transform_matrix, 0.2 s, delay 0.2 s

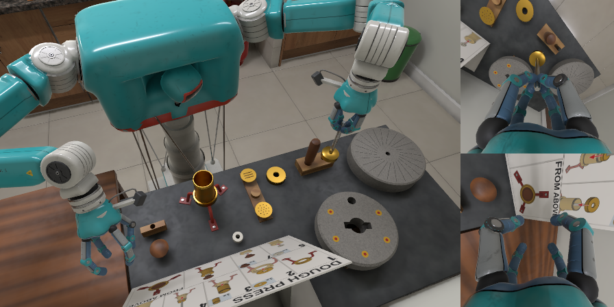R 516 -247 168, 57 4 -82, 54 -77 34, 58, tips 0 -36 123, 36 0 123, 0 36 123, -36 0 123. L 454 316 259, 0 0 -100, -100 10 0, 3, tips 0 8 123, 9 0 123, 0 -9 123, -8 0 122. Base. Camera 772 -101 769, -55 23 -81, 38 92 0
right matrix: 0.620 0.537 0.572 0.516 0.634 -0.772 0.037 -0.247 0.462 0.340 -0.819 0.168; gripper: 0.058; thumb: 0.000 -0.036 0.123; index: 0.036 0.000 0.123; middle: 0.000 0.036 0.123; ring: -0.036 0.000 0.123
left matrix: -0.099 -0.995 0.001 0.454 -0.995 0.099 -0.002 0.316 0.002 -0.001 -1.000 0.259; gripper: 0.003; thumb: 0.000 0.008 0.123; index: 0.009 0.000 0.123; middle: 0.000 -0.009 0.123; ring: -0.008 0.000 0.122
base: 0.000 0.000 0.000

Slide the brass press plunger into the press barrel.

right matrix: 0.620 0.537 0.572 0.516 0.634 -0.772 0.038 -0.247 0.462 0.339 -0.819 0.168; thumb: 0.000 -0.035 0.123
left matrix: -0.099 -0.995 -0.001 0.436 -0.995 0.099 -0.002 0.209 0.002 0.000 -1.000 0.293; gripper: 0.000; thumb: 0.000 -0.011 0.110; index: -0.020 0.000 0.100; middle: 0.000 0.019 0.101; ring: 0.018 0.000 0.102
